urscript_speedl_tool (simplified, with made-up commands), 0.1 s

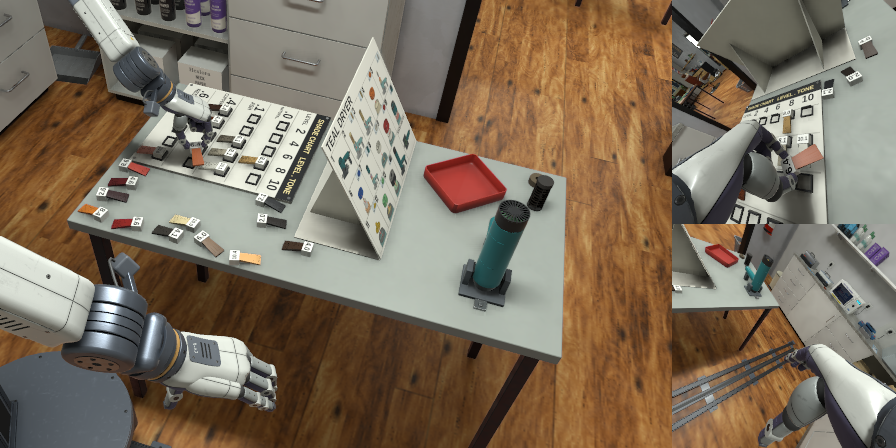R -82 739 398, 0 100 0, 96 0 27, 96, tips 15 -12 123, 21 106 124, 4 106 125, -13 107 122, -28 104 102. L -234 951 1133, 0 100 0, -96 0 -27, 12, tips 15 -27 124, 15 -64 125, 7 -45 63, -10 -42 56, -22 -41 51. Base. Camera 1827, 7 72 69, 100 -9 0

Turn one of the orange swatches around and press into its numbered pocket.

right: speedl(in_tool([0.000, 0.000, 0.000, 0.00, 0.00, 0.00]), a=5)
right: rq_move(0)
right: set_thumb([0.000, 0.000, 0.000])
right: set_index([0.000, 0.000, 0.000])
right: set_middle([0.000, 0.000, 0.000])
right: set_ring([0.000, 0.000, 0.000])
right: set_little([0.000, 0.000, 0.000])
left: speedl(in_tool([-0.059, -0.008, -0.002, -0.01, 0.05, 1.28]), a=5)
left: rq_move(255)
left: set_thumb([0.000, 0.000, 0.000])
left: set_index([0.000, 0.000, 0.000])
left: set_middle([0.000, 0.000, 0.000])
left: set_ring([0.000, 0.000, 0.000])
left: set_little([0.000, 0.000, 0.000])
set_base([0.000, 0.000, 0.00])
